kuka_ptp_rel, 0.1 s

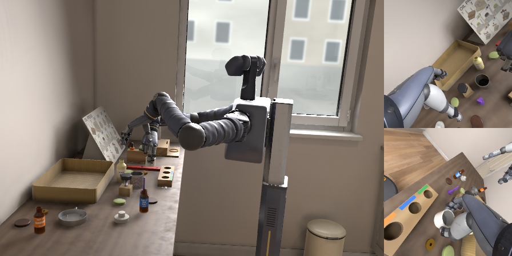R joints 70 17 -70 88 92 -72 -47, 491 67 103, 10 4 -99, -32 95 0, 42, tips 15 19 124, 23 76 125, 6 76 125, -10 41 57, -22 42 51. L joints 99 75 -80 127 74 -81 53, 470 291 242, 0 0 -100, -100 0 0, 96, tips 15 12 123, 21 -106 124, 4 -106 125, -13 -107 122, -28 -104 102. Torso joints 700. Base. Camera -133 1785 682, 23 -95 -22, -97 -25 6

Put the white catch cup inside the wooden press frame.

R: PTP_REL {A1 -0.88, A2 3.70, A3 1.03, A4 3.43, A5 0.77, A6 -0.68, A7 -0.26}
R: GRIP(26.8)
L: PTP_REL {A1 -0.03, A2 0.11, A3 0.00, A4 -0.03, A5 0.02, A6 0.09, A7 -0.10}
